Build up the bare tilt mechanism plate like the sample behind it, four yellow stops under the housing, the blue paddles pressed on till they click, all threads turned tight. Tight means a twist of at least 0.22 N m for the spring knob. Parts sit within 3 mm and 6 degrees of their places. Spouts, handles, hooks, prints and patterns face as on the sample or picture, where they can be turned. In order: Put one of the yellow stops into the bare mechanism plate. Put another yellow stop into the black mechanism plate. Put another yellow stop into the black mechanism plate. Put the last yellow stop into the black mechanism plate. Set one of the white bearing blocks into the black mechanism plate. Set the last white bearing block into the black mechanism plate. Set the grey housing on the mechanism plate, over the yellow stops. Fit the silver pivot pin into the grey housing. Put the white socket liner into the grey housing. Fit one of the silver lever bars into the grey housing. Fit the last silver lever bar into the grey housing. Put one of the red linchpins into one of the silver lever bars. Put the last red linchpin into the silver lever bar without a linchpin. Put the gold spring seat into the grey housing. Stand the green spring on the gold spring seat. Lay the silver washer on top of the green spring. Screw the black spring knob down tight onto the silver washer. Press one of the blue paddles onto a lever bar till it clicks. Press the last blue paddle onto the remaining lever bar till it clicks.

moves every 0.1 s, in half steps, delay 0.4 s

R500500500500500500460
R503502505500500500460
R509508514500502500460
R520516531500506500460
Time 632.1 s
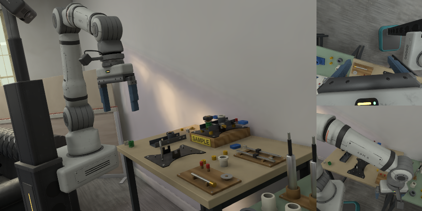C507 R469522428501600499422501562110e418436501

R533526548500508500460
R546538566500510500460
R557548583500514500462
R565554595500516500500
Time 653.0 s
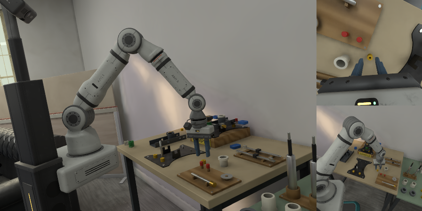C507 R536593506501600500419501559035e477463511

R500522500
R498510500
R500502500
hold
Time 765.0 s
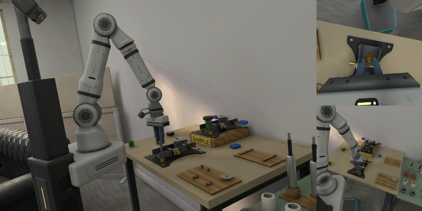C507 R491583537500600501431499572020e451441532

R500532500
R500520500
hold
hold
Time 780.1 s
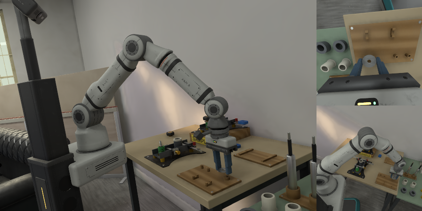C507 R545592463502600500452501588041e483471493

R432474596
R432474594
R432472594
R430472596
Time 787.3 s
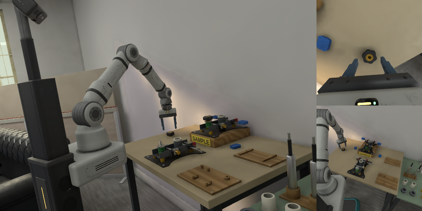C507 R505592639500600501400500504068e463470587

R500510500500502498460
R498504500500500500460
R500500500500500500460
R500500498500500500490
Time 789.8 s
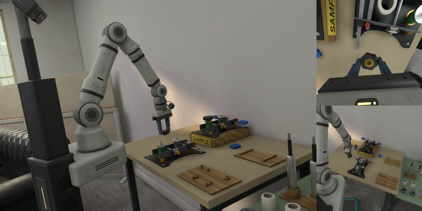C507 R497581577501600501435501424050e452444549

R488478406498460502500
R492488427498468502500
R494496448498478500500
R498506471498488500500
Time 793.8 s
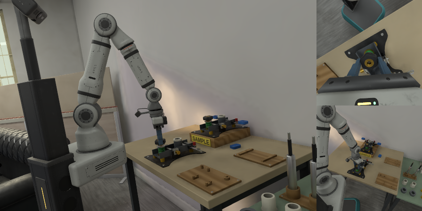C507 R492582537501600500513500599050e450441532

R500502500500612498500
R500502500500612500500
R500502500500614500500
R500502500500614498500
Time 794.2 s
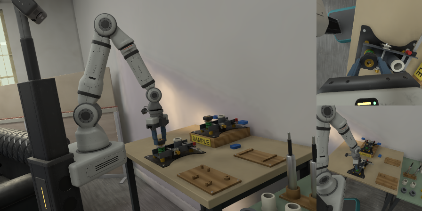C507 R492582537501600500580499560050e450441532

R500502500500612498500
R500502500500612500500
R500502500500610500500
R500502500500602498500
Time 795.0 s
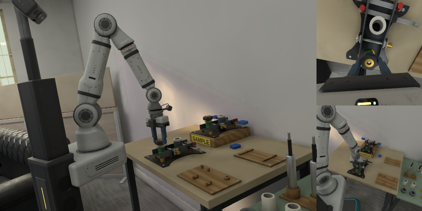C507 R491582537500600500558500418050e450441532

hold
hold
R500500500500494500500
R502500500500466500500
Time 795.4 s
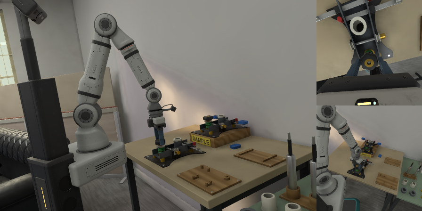C507 R491583537500600500529500404062e450441532

R502498500500432498500
R502498500500406498500
R500500500500394500500
R500500500500388500500
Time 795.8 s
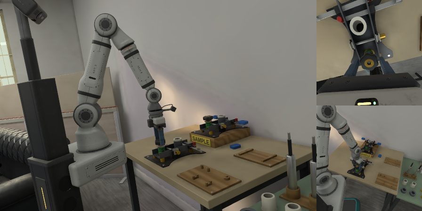C507 R491583537500600500533500406062e450441532

R500500500500388500500
R498500500500388500500
R500500500500386500500
R500500500500386500500
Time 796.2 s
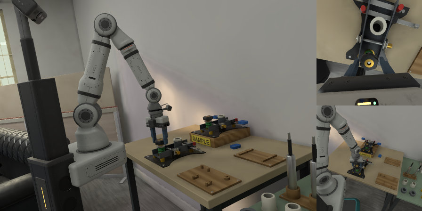C507 R491583537501600500585499448062e450441532

R500500500500386500500
R500500500500386500500
R500500500500386500500
R500500500500388500500
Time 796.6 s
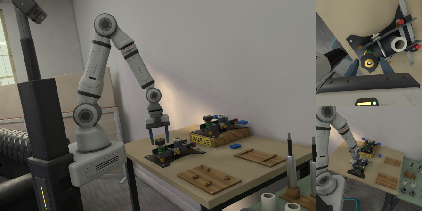C507 R492583537501600501596499527062e450441532

R500498500500388500500
R500498500500386500500
R500500500500386500500
R500500500500386500500
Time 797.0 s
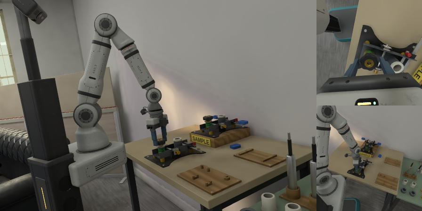C507 R491583537501600501554499584062e450441532

R500500500500386500500
R500500500500386498500
R500500500500388498500
R500500500498388500500
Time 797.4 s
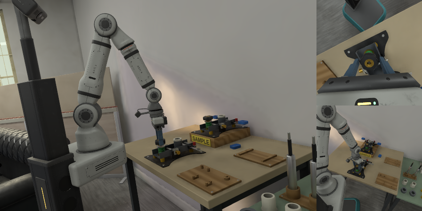C507 R491583537501600501466500594062e450441532

R500500500498386500500
R500500500500386500500
R500500498500388500500
R500500500500398500500
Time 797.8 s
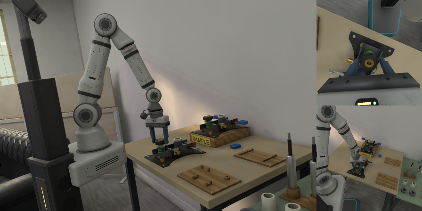C507 R491583537501600501408501539062e450441532

R500500500500414500460
R500498500500448500460
R500498500500480500460
R500500500500496500460
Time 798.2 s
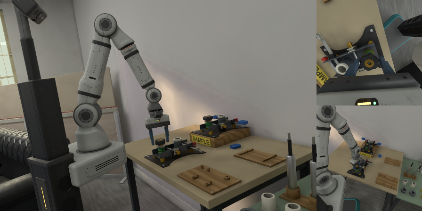C507 R491583537501600500405501469062e450441532

R500500500500500500490
R500500500500502500490
R500500500500502500490
R500500500500500500500
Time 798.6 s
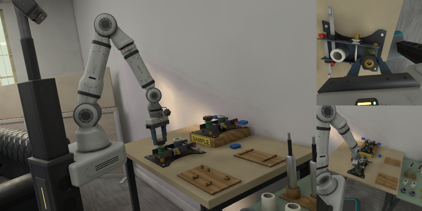C507 R491582537501600500426501433050e450441532

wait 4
R500500500500534500500
R500500500500572500500
R500500500500596500500
R500500500500606500500
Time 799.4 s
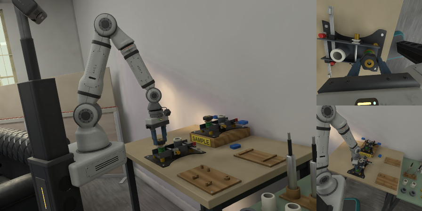C507 R491582537501600500425501433049e450441532

R500500500500612500500
R500500500500614500500
R500500500500614500500
R500500500500614500500
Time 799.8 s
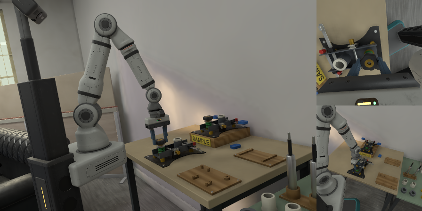C507 R491583537501600500402501480049e450441532

R500500500500614500500
R500500500500614500500
R500500500500614500500
R500500500500612500500
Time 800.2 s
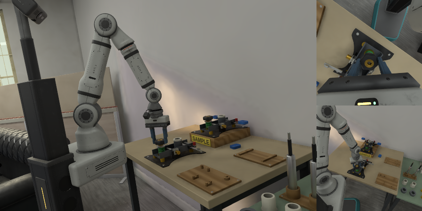C507 R491583537501600500418501558049e450441532

R500500500500612500500
R500500500500614500500
R500500500500614500500
R500500500500614500500
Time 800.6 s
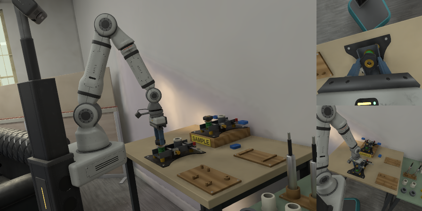C507 R491583537501600500477500597049e450441532

R500498500500614500500
R500498500500614500500
R500498500500614500500
R500498500500614500500
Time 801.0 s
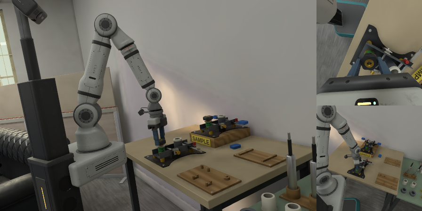C507 R491583537501600500564499577049e450441532

R500498500500614500500
R500498500500612500500
R500498500500612500500
R500498500500612500500
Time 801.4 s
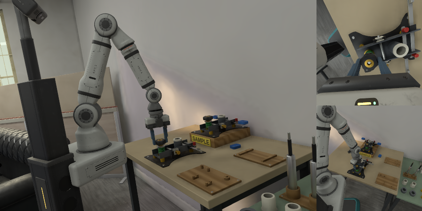C507 R491583537501600500600499505049e450441532

R500498500500604500500
R500498500500588500513
R500498500500552500500
R500498500500520500500
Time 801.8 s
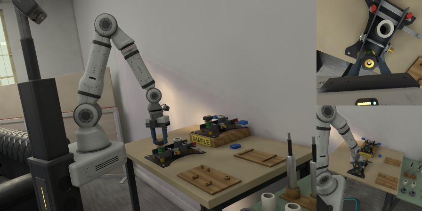C507 R491583537501600500572500431049e450441532

hold
R500500500500494500500
R500500500500464500500
R500500500500430500500
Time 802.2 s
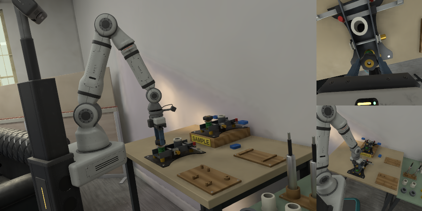C507 R491583537501600500529500404061e450441532

R500500500500406500500
R500500500500394500500
R500500500500388500500
R500500500500386500500
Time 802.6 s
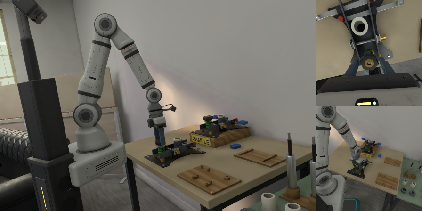C507 R492583537501600500544500410062e450441532

R500500500500386500500
R500498500500386500500
R498498500500386500500
R500500500500388500500
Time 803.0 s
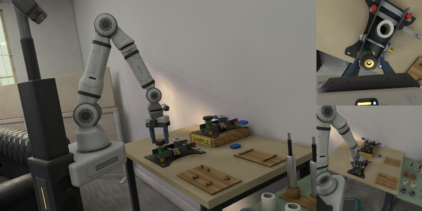C507 R492583537501600500590499457062e450441532

R500500500500388500500
R500500500500386500500
R500500500500386500500
R500500500500386500500
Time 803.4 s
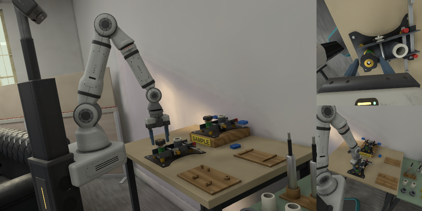C507 R491582537501600500589499546062e450441532

R500500500500386500500
R500500500500386500500
R500500500500388500500
R500500500500388500500
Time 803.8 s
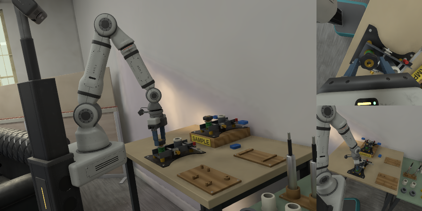C507 R491583537501600500536499593062e450441532

R500498500500386500500
R500498500498386500500
R500500498498386500500
R500500500500388500500
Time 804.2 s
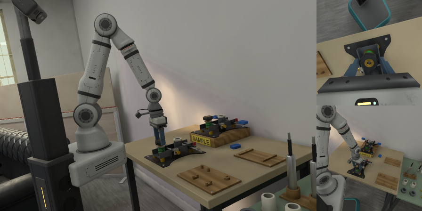C507 R491583537501600501447500585062e450441532

R500500500500398500500
R500500500500414500460
R500500500500448500460
R500500500500480500460
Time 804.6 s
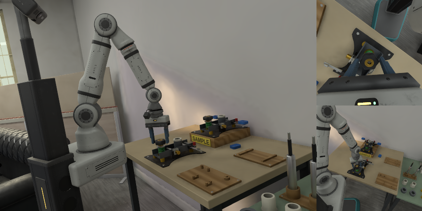C507 R491583537501600500402501519062e450441532

R500500500500496500460
R500500500500500500460
R500500500500500500490
R500500500500500500490
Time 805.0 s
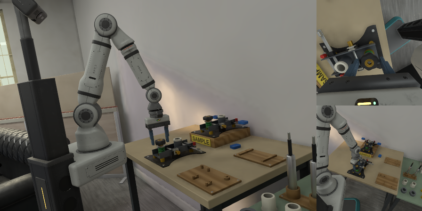C507 R492583537501600500405501469053e450441532

R500500500500500500490
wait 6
R500500500500536500500
R500500500500572500500
R500500500500596500500
R500498500500606500500
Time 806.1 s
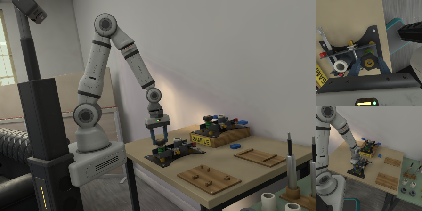C507 R491583537501600500405501468049e450441532

R500498500500612500500
R500498500500614500500
R500498500500614500500
R500498500500614500500
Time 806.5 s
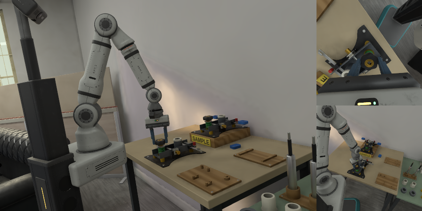C507 R491583537501600500405501530049e450441532

R500498500500614500500
R500498500500614500500
R500498500500614500500
R500498500500614500500
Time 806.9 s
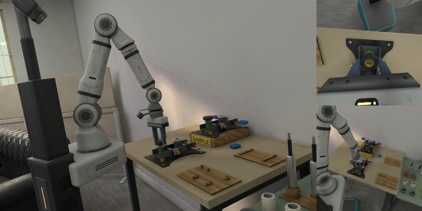C507 R491583537501600500457500590049e450441532

R500498500500614500500
R500498500500614500500
R500498500500614500500
R500498500500614500500
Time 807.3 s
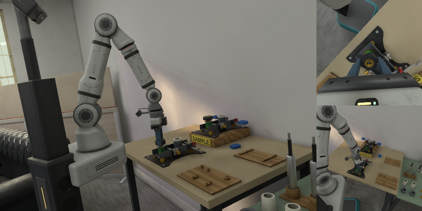C507 R491583537501600500537499593049e450441532

R500498500500612500500
R500498500500612500500
R500498500500614500500
R500498500500614500500
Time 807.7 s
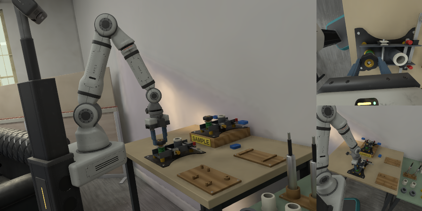C507 R491583537501600500593499535049e450441532

R500498500500614500500
R500498500500612500500
R500498500500602500500
R500498500500588500512
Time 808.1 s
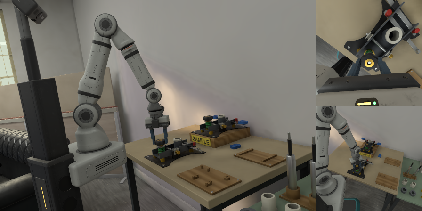C507 R491583537501600500590499456049e450441532

R500496500500554500500
hold
hold
R500500500
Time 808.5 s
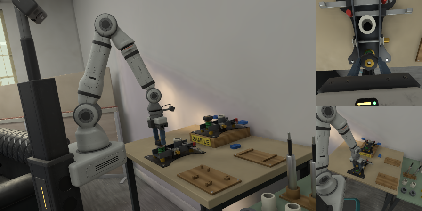C507 R491583537501600500537500407049e450441532

hold
R500500500500494500500
R500500500500466500500
R500500500500432500500
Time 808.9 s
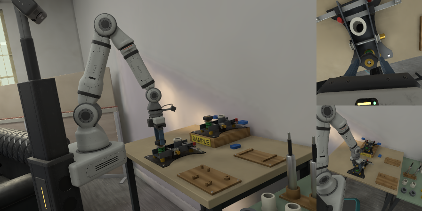C507 R491582537501600500529500404061e450441532

R500500500500406500500
R500500500500392500500
R500500500500388500500
R500500500500386500500
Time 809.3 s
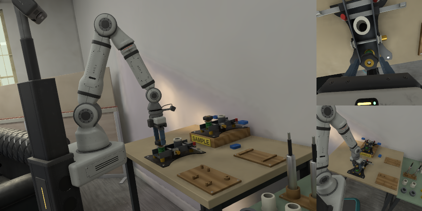C507 R492583537501600500551500414061e450441532

R500500500500386500500
R498500500500386500500
R500500500500386500500
R500498500500386500500
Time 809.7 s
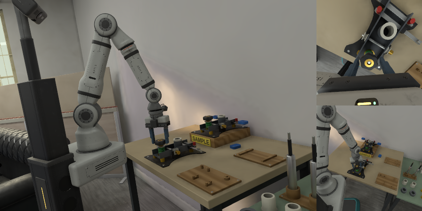C507 R492583537501600500597499477061e450441532

R500498500500386500500
R500500500500386500500
R500500500500386500500
R500500500498386500500
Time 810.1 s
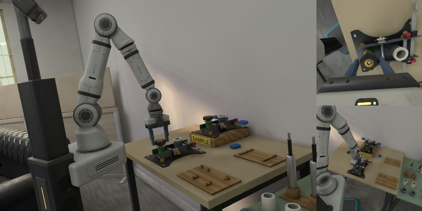C507 R492583537501600501583499556061e450441532

R500500500498386500500
R500500500500386500500
R500500500500386500500
R500500500500386500500
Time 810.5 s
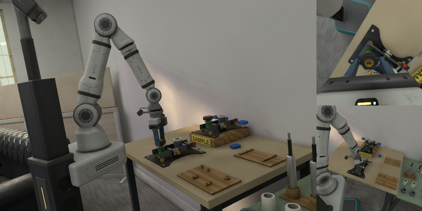C507 R491583537501600501526499597061e450441532

R500498500500386500500
R500498500500386500500
R500500498500386500500
R500500500498388500500
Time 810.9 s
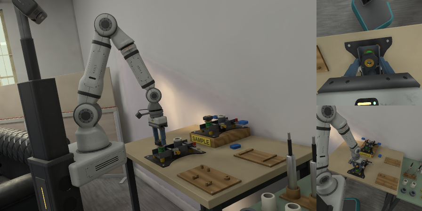C507 R491583537501600500446500584061e450441532

R500500500498396500500
R500500500500412500460
R500500500500448500460
R500500500500482500460
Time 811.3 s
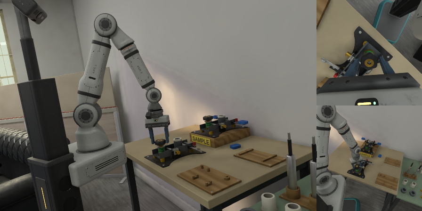C507 R491583537501600500400501507061e450441532

R500500500500498500460
R500500500500500500460
R500500500500500500490
R500500500500500500490
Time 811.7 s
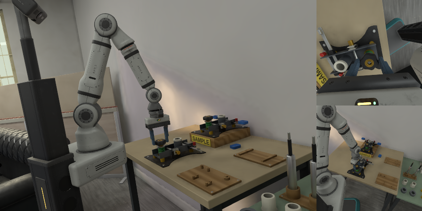C507 R491583537501600500406501466050e450441532

R500500500500500500490
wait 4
R500500500500536500500
R500500500500572500500
R500500500500596500500
R500500500500606500500
R500500500500612498500
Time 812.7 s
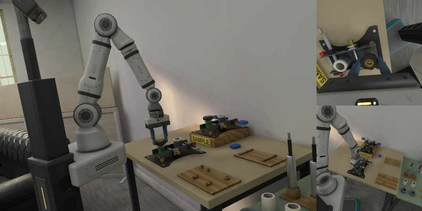C507 R491583537501600500405501468049e450441532

R500498500500614498500
R500498500500616498500
R500498500500614500500
R500498500500614500500
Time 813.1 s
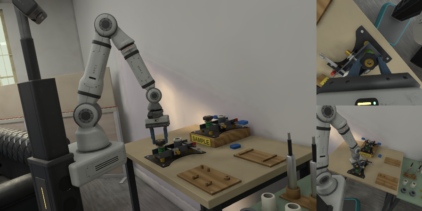C507 R491583537501600500407501538049e450441532

R500498500500614500500
R500498500500614500500
R500498500500614500500
R500498500500614500500
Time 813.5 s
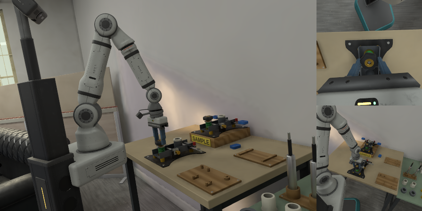C507 R491583537501600500456500590049e450441532

R500498500500614500500
R500498500500614500500
R500498500500614500500
R500498500500614500500
